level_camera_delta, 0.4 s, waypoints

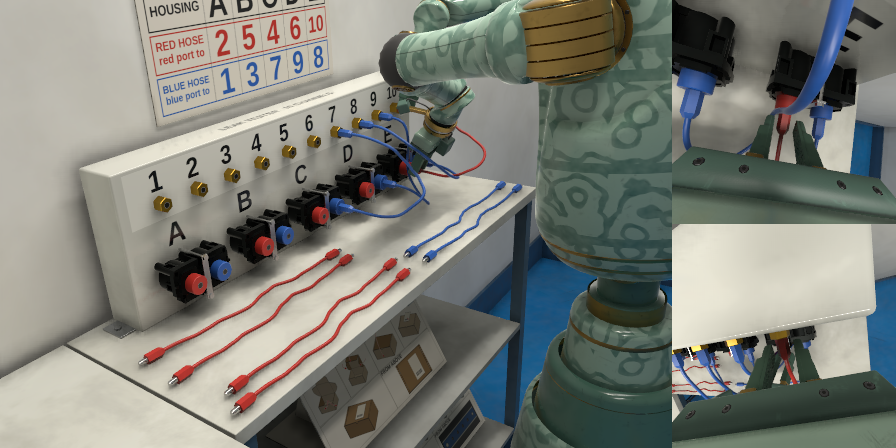R 141 346 1469, -31 95 -8, 58 26 77, 27. L 158 471 1390, -29 86 43, 61 -18 77, 27. Base. Camera 554, -3 40 92, 100 6 0

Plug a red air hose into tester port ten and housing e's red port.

R517445505 L528416458 B500500500
